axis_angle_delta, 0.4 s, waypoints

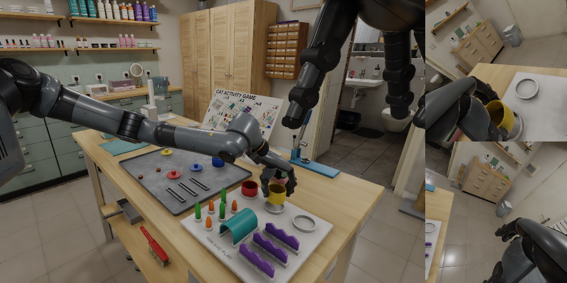R 649 -167 1264, 0 -1 -100, 100 0 0, 96, tips 17 -13 122, 29 106 123, 6 107 125, -18 107 121. L 740 174 934, 0 -1 -100, -100 -7 0, 45, tips 16 -17 123, 26 -78 125, 6 -79 125, -14 -43 56. Camera 493 -353 1319, 11 92 -38, 99 -12 -1

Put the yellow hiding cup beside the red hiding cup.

right position: 0.0 -0.2 0.0; rotation: 0.28 -0.21 0.94 0.2
left position: -0.2 -0.3 -1.2; rotation: 0.20 -0.03 -0.98 0.4; gripper: 3.1; thumb: 0.4 -3.4 -1.0; index: -0.1 1.9 -0.4; middle: 0.0 2.0 -0.6; ring: 0.0 0.1 0.1
